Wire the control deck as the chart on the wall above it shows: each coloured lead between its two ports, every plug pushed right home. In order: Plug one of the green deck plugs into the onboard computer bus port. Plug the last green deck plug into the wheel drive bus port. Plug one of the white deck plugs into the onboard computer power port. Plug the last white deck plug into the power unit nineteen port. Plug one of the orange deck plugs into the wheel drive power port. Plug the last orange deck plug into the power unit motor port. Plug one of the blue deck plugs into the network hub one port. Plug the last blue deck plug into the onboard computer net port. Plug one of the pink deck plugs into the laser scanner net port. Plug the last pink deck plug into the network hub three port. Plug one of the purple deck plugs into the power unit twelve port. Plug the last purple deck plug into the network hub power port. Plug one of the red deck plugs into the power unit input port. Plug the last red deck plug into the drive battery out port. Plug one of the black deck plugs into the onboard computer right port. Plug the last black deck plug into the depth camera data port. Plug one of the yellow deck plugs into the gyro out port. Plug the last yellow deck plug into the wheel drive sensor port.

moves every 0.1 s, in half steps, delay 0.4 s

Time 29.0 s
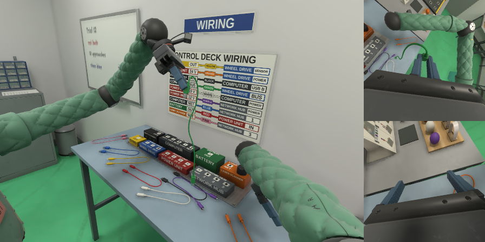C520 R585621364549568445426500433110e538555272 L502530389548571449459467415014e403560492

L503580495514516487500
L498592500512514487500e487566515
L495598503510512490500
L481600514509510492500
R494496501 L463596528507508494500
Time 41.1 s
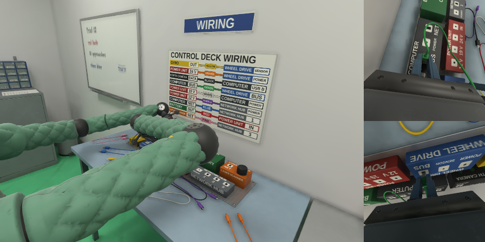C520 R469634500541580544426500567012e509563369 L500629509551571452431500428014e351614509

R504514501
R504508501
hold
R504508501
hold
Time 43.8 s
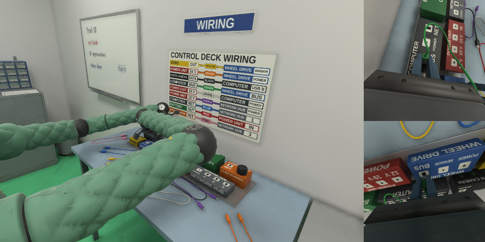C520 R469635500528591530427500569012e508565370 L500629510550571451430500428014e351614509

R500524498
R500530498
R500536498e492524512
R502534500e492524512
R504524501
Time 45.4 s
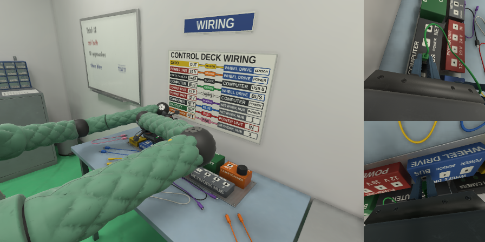C520 R469638499528591530427500569012e508567371 L500629510550571451430500428014e351614509

R418470462476528577500e506578499 Le512506497
R413478459470530578500e500592502
R413488459467528573500e493596508
R416502461467524564500e490596508
R418518460467518556500
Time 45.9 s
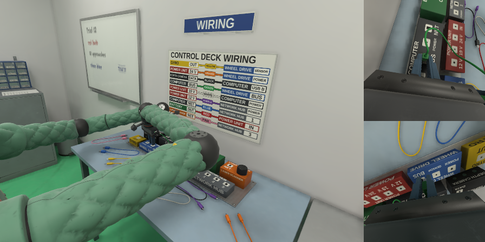C520 R459629496502597522439483577012e511571368 L500629510550571451430500428014e351613509

R420528462468516550500
R427534465467514544500
R434536467468512540500
R449542474474508532500
R470546482480504523500e476566503
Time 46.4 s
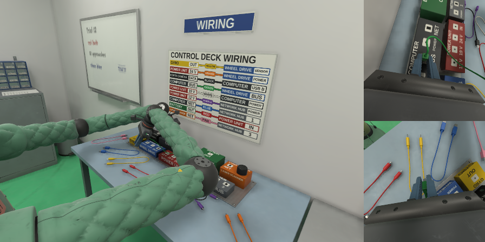C520 R438628486447585502472480594012e511592367 L500629510550571451430500428014e351614509

R485546489489502515500e480546504
R495540495493502508500
R500528498
R500516498500500500514
R500506498
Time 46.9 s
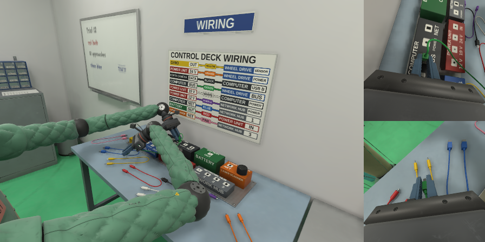C520 R423639479423563489484498599012e507613366 L500629510550571451430500428014e351614509

hold
hold
hold
hold
hold
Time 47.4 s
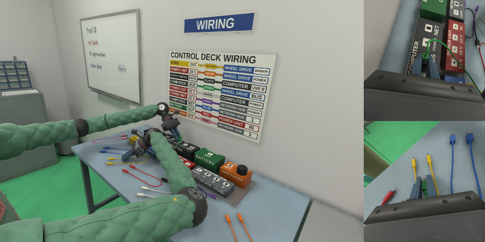C520 R422646479421560488485500599020e506618366 L500629510550571451431500428014e351613509

hold
hold
hold
hold
R506484499500504498509
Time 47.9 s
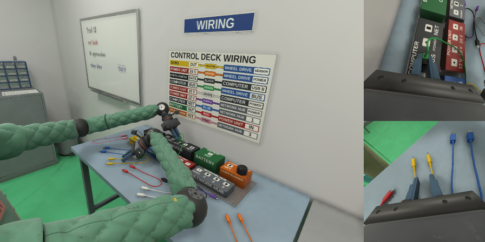C520 R422646479421560488485500599026e506618366 L500629510550571451430500428014e351613509

R512470499501508494500
R529454504501512487500
R542450507501518484500
R559452510500524482500
R568462510500526482500
R555474509501520485500e518456490
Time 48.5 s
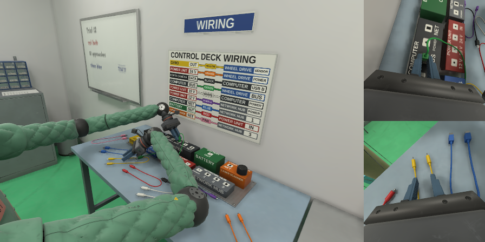C520 R424643479422562490488500599035e507616365 L500629510550571451430500428014e351613509

R538484506502514489500e511470494
R519492502501508494500e502490500
hold
R502496498
hold
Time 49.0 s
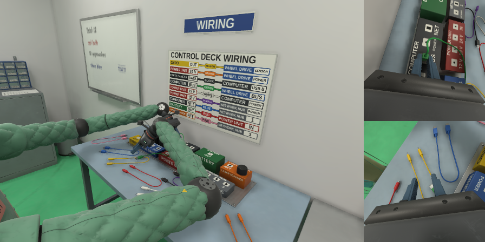C520 R437634482431572504506501600035e515602360 L500629510550571451431500428014e351613509

R500496498
hold
hold
hold
R498496498
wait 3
L502502498
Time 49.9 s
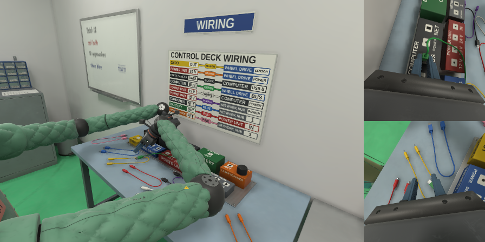C520 R440633483433574506510500600035e516600359 L500629510550571451430500428014e351613509

L502502498500498500515
L502502498500498500514
R501496496 L500498498
R511490485 L494482501
R523478473 L487468505500500502500
R542464456 L473452508498498511500
R557454443 L459442509494492522500
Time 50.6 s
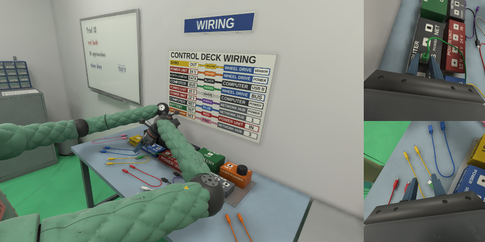C520 R440633483433574506510500600035e516600359 L500630510551571451431499428029e351614509

R570450434e536484441 L442450498490484541500
R575446429e538478437 L429468485486476560507
R575444429 L421494468487468574500
R575446429 L419516458491464582500e517462504
R572446427 L419526454498460584500
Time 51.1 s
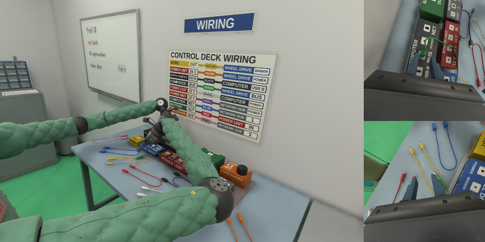C520 R448627475433574507510500599035e521598351 L495622512546574451433493426028e349609510

R576444426 L419528454504458585500
R572444427 L420528454513458581500e523468501
R573446429 L422528451519460580500e521434504
R569458432 L422526453525462577500e523412503
R568472434 L422528453530462571500
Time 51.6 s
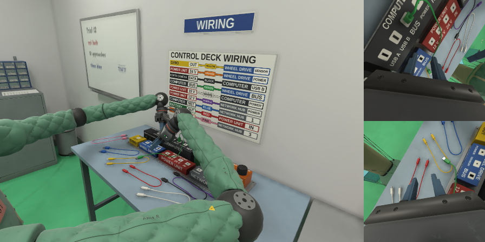C520 R467614457433574507510500599035e531592331 L475622504508588453475456414035e348597513

R558492445e508504478 L432530457529470559500e524418497
R549508453e508508461 L437534462525476548500e523410495
R533514464 L450522476519484533500e521424493
R523510473 L463516481512492518500e517454494
R510506488 L483506489506496507500e520482496
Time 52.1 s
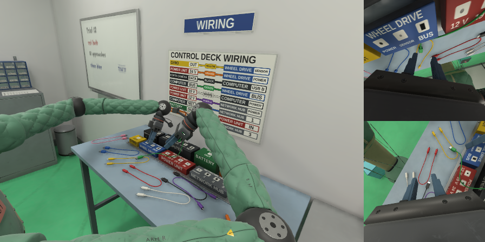C520 R486602439433574507510500599035e537587312 L455629493463585464535476409035e348582514

L495500495e520500498
Le518506498
hold
hold
hold
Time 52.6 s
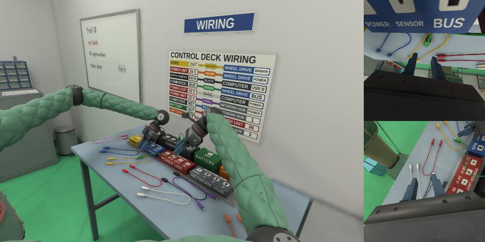C520 R494605431433574506510500600035e539588304 L444635487446579470549500413035e349565513

hold
hold
L498496498
hold
hold
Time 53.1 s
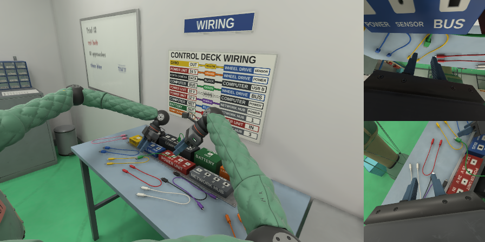C520 R494605431433574506510500600035e539588304 L444636487446578470549500413035e350565513

hold
L501504496500502500491e524504497
L501514496500504500500e528498496
L499526496500506500500e527490494
L500534498500506500500e532500495
R499498496 L500536498e524512497
L500530498e524522499
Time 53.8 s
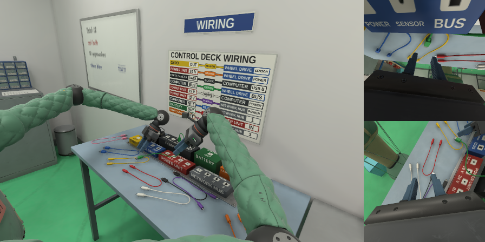C520 R494605431433574506510500600035e539588304 L444636487446578470549500413035e350565513

L499522496e516518499
L500514498502500498474
hold
L500498498
hold
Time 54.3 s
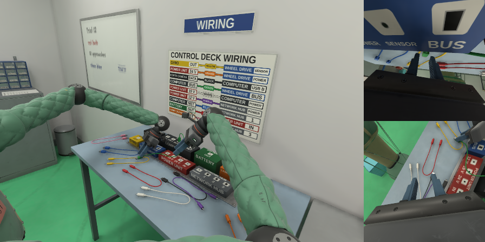C520 R494605431433574506510500600035e539588304 L444645487445578471546500411026e353565512

hold
hold
L499494496
L500482498
L502466500497502497500
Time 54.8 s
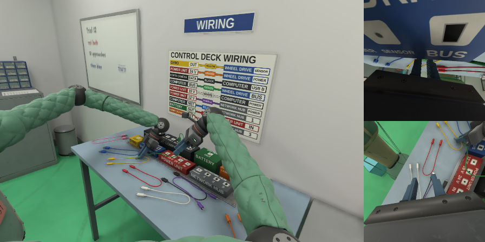C520 R494605431433574506510500600035e539588304 L444647487445579472546500411014e353565512

L507442503488508484500
L511428504479516468500
L521424510470528447500e450502507
L528430515464538430500e436514508
L537444519468544417500e436532508
L542462522473544414500e436542506
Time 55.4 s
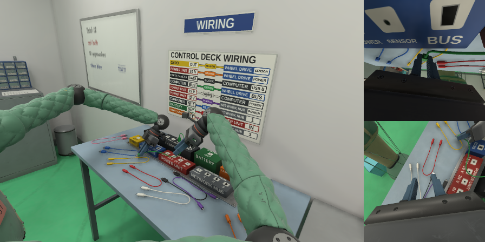C520 R494605431433574506510500600035e539588304 L445641488448580470544495410014e350564513

L548478524483546410500
L555490525490544408500
L556496525501542408500
L555500525509540408500e461556500
L545510521514532421500
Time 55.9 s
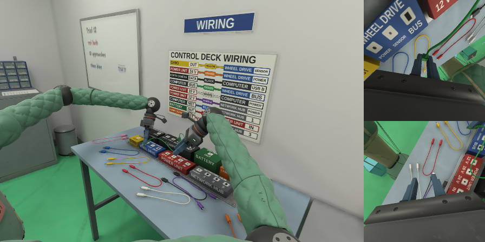C520 R494605431433574506510500600035e539588304 L453625492490590457495456410014e331568515

L536520517513522438500
L524526507508512463500
L511524502504506483500
L503514497
hold
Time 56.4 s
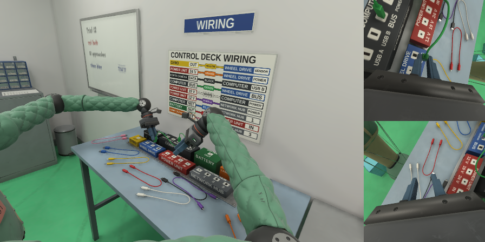C520 R494605431433574506510500600035e539589304 L466625499540578452437485424014e317581514

hold
hold
hold
L500502498
L501506496502498502500
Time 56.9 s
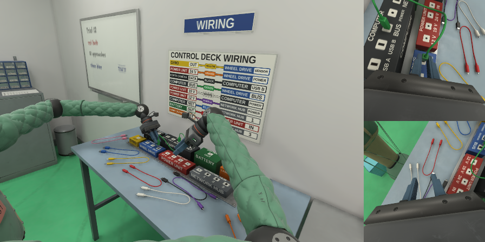C520 R494605431433574506510500600035e539588304 L469630500550572452431500428014e315586514

L501506496
L501506496
L500510498
L500512498
L498512498
L499514496e515506501
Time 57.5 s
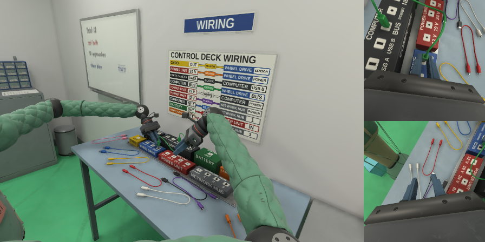C520 R494605431433574506510500600035e539588304 L469632500550573453432500427014e315586514

L499518496e515506501
L500518498
L500518498
L500508498
L500502498
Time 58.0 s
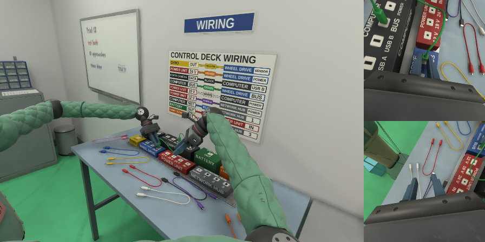C520 R494605431433574506510500600035e539588304 L469635500550572453432500427014e315587514

L500496498
L500494498
hold
hold
L500498498
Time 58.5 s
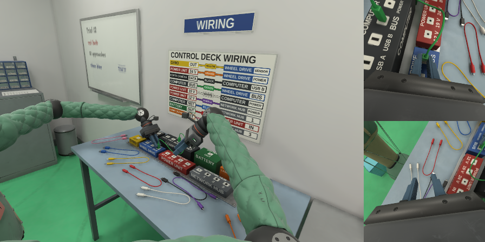C520 R494605431433574506510500600035e539588304 L469636500550572452432500427014e316588514

L500502498500500500514
hold
R499498496502498500500 L500498498
R491498486500494500500 L496484501
R477498468500488500500 L488464503502500502500
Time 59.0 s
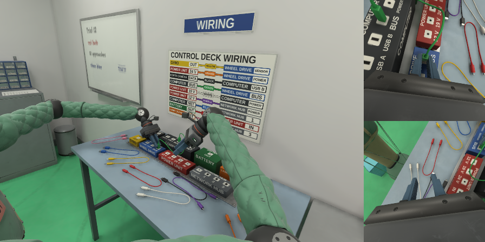C520 R494605431433574506510500600035e539588304 L469636500550573453431500427014e316587514

R455496444498478498500 L479448498505500513500
R439496425498468498500 L476440483506498527500e526458505
R430496415498462500500 L479448449511494549500e560442505
R429500409497460505500 L482464418516490566507e593438506
R427500407497458505500 L490488388523488577500e629434503
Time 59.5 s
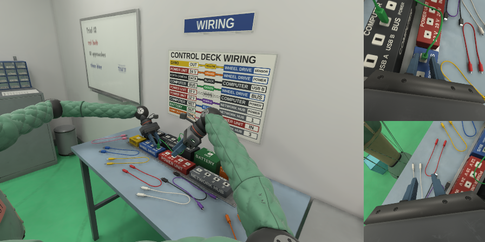C520 R491605427433574502504500600035e539589303 L468633501549574453432499427028e315587514

R427500407495458507500 L495508372527486580500e656438495
R425498408495458507500 L499518361534486581500e681438484
R425498408494460510500 L499520361537486578500e694442469
R426498412494462510500 L500520365540486571500
R429498415494464510500 L500520367543486566500
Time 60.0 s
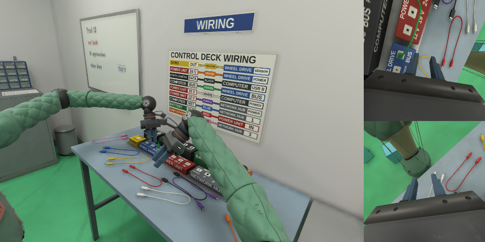C520 R473605405436573478470502595035e539591298 L463625483508594467444477420035e329572515

R434500420496468511500 L498520369544490562500e693474428
R437508424496472511500 L500522375542492554500e684480415
R442514431496478509500 L500526385538494545500e666462405
R451518443495484507500 L499526402530496533500e640438398
R462516457497490505500 L497518429519498521500e602448415
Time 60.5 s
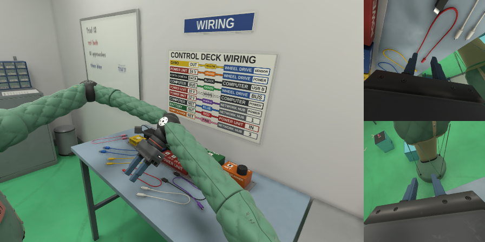C520 R454606383442567454440502580035e539594297 L463630449451587497471481406035e373557506

R473510471498494502500 L497512456511498512500e562484448
R483504489 L496508480
R492500500500498500500 L498502492
hold
hold
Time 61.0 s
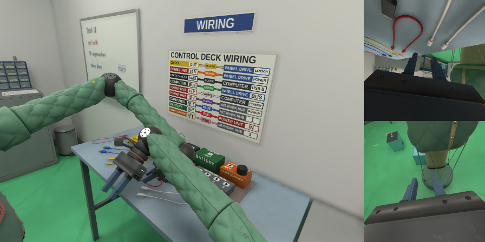C520 R442610368446562444428500569035e538600296 L463637424426565516478499402035e410544483

hold
hold
R496498501 L497498503
R495500503 L495500503
L495498503
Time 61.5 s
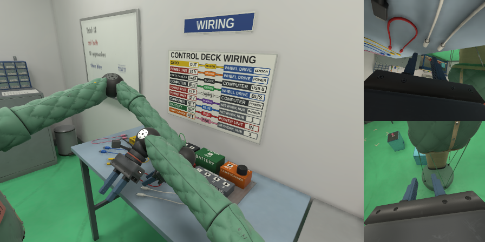C520 R441610367446562443427499569035e538601296 L463638422425564516479500402035e413544481

hold
hold
hold
L498506500502500500503
L496514501
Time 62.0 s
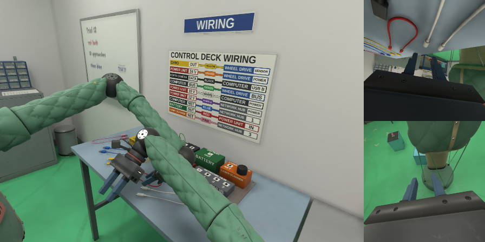C520 R441611367446562443427500569035e538601296 L462638423425564516479500402035e413544481

L496524501
L494530501500498502494
L494532501
L496528501
L498518500
L498510500500500498468
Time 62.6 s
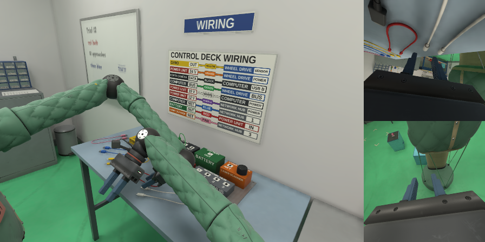C520 R441611367446562443427499569035e538601296 L462641423425564517479501402038e414546481

hold
hold
hold
hold
L497486503498500498500
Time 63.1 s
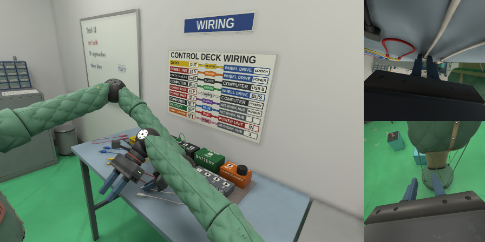C520 R441611367446562443427499569035e538601296 L462647423425564516480500402012e415550481

R498498502 L498472511490502494500e486492509
R504502518 L501456535474506483500
R510508537500502500500 L502448559457510472500e406494565
R520516563500504498500 L503452579445514461500e374502580
R529522580500504498500 L506460587438518452500e360522581
R536528592500504500500 L510470594439522444500e346550582
R540532602502506500500e494480557 L511478598441526435500e340570575
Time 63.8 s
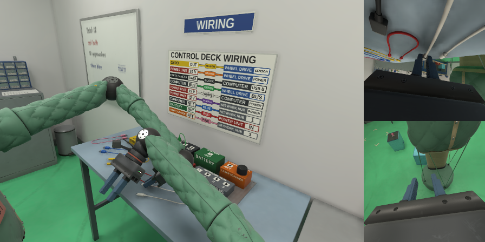C520 R442611369446562443427499569035e538601297 L462643426428569512477493403012e409548485

R541534604502506498500e492466559 L511484598446528432500e345578560
R540540600502506498500e487486562 L511486600451528425500e348584547
R533552585502504498500e486504556 L511492588461526431500
R526558564e489490545 L509494561475518448500
R521554542502502500500e491492535 L507494533487510466500
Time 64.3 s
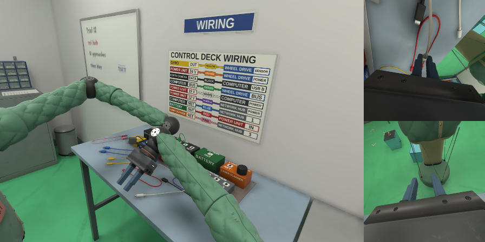C520 R450618389444562445430500571035e536602308 L465634448463591479450462422012e371554506

R516542525502502500500 L505496513
R507524513 L500498500499502496500
R501510504
hold
hold
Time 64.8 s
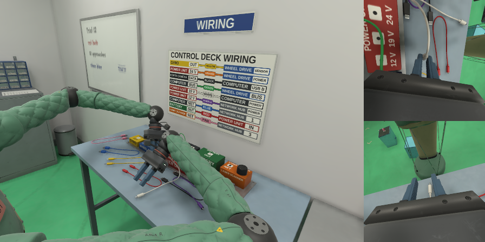C520 R458631410443562447432500574035e534597320 L468632468504589454420475446012e341569514

L500496498
hold
hold
R503496495 L503496495
R503496493 L505496493
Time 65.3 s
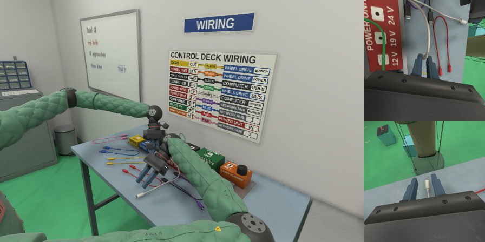C520 R459635412443563448433500574035e533599322 L467632469505588453419476446012e340570514

hold
hold
hold
R498506498500502500500
R498518498500506500500
R497532497500508500500
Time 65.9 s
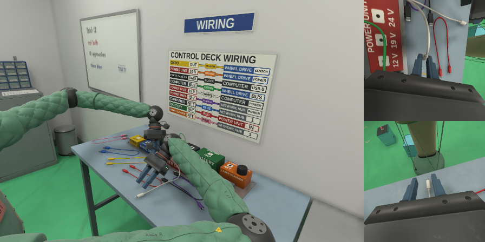C520 R460634411443563448433500574035e534599321 L468632468505588453419476446012e341570514

R497542497502510500500
R498542498502508500500
R498536498500506500500
R498524498
R500514498500502500465
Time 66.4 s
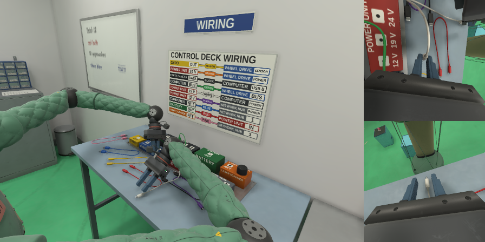C520 R459640411441563450436500577035e534601320 L468632468505588453419476446012e341570514

hold
hold
R500498498
R500496498 L500494498
R500484500504498501500 L507478505498500498500
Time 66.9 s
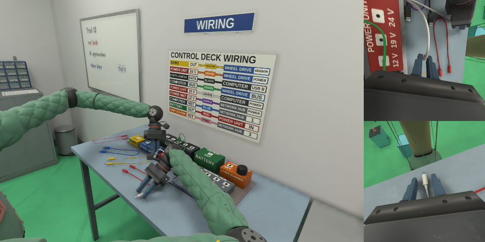C520 R459647412439563452439500579027e533606318 L468632468505588453419476446012e341570514

R503466503511498502500 L517456511497502495500
R510444518531494502500 L531426522496502491500
R518428535551488501500e506476490 L543402530497504486500e529482494
R526424554574480500500e508478488 L558398543497504484500e544480495
R533430569589472495500e505490487 L573412552494506483500e556486492
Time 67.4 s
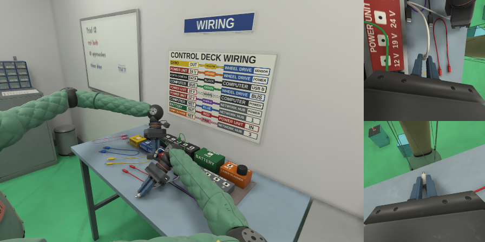C520 R459646412439564453438498579011e533606318 L469629469506588452419476447012e341570514

R543448585596466488500e502502491 L588440565494506481500e576504492
R550466600594464480500e500512498 L602466576493504479500e588518489
R553482611592464470500e495518505 L607486581495504478500e599528483
R556492617588462463500e494524510 L603498580495504478500e600532480
R556494619584462453500e493522514 L585522562498502482500e588538481
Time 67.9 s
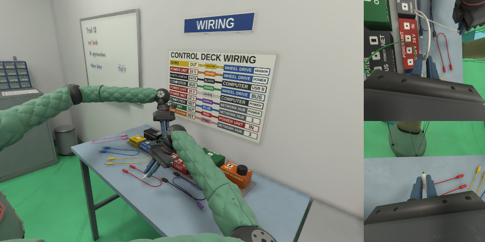C520 R465629425445583487426460554011e535600314 L484607480514584448414485451012e347565513

R555498615577466449500e491524516 L563546546499500486500e572546482
R545508595563472452500 L536570525500500490500e547552488
R534520574548478457500e493526508 L517582511e533552491
R519526543529488473500e491530508 L504568501
R508522519514496487500 L500542498
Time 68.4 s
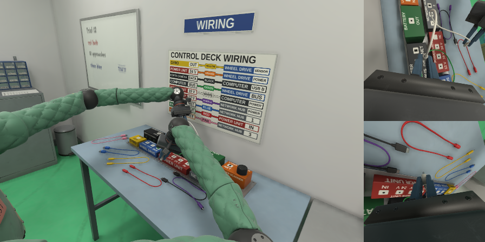C520 R480626455468586539405469491011e535603315 L509608500526578443411497455012e368569509

R503514503505500495500 L500514498
hold
hold
L499498496
hold
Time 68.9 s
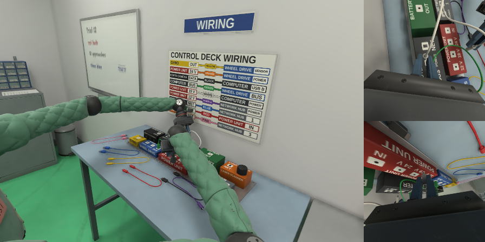C520 R487631469483578561404500474011e533608316 L513624502529577443411500455012e372578509

hold
L498496498
R498498498
L497498497
hold
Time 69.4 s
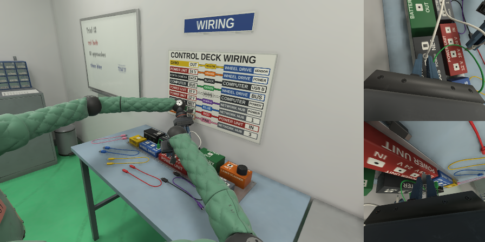C520 R487631469484578561404500474011e533608316 L513624502529577443411500455012e372578509

hold
hold
R505496503 L491498496
R508498509 L486498493498500498500
R509498512 L489498494
R509498512
